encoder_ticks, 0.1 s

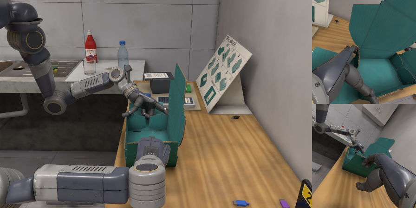R joints 46 57 -51 52 113 -97 -82, 526 -213 890, -4 57 -82, 11 82 57, 56, tips 15 11 124, 24 82 125, 6 82 125, -10 40 66, -22 39 60. L joints 53 21 -52 98 56 -65 32, 522 105 851, 3 -84 -54, -98 -12 14, 96, tips 20 38 105, 21 -135 104, 4 -132 107, -10 -38 59, -20 -35 57. Torso joints 508. Base. Camera 550 -839 1335, 0 92 -40, 100 0 1
2570,2695,1472,2643,3332,939,1120,56,15,11,124,24,82,125,6,82,125,-10,40,66,-22,39,60,2646,2288,1462,3161,2688,1313,2416,96,20,38,105,21,-135,104,4,-132,107,-10,-38,59,-20,-35,57,508,0,0,2048

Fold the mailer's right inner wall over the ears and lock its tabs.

2531,2724,1457,2614,3352,920,1058,56,15,11,125,24,82,125,6,82,125,-10,40,66,-21,39,60,2647,2280,1459,3158,2685,1321,2405,96,15,37,106,20,-131,106,4,-130,108,-10,-38,58,-19,-35,56,509,0,0,2048
